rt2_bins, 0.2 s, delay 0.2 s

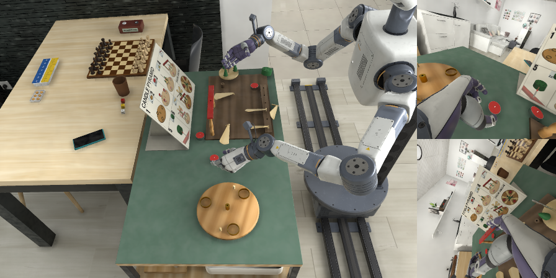R 606 -141 223, 18 98 12, 92 -12 -38, 96, tips 15 -12 123, 21 106 124, 4 106 125, -13 107 122, -28 104 102. L 685 271 53, 54 -54 -65, -71 -71 0, 34, tips 15 -13 124, 15 -80 125, 6 -44 74, -10 -40 66, -21 -39 59. Base. Camera 612 1034 1084, 9 -64 -77, -100 -3 -9

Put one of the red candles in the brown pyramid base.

0 128 128 128 128 128 128 0 128 128 128 128 128 128 128 128 128 128 128 128 128 128 128 133 123 119 128 128 128 166 128 128 128 128 128 128 128 128 128 128 128 128 128 128 128 128 128 128
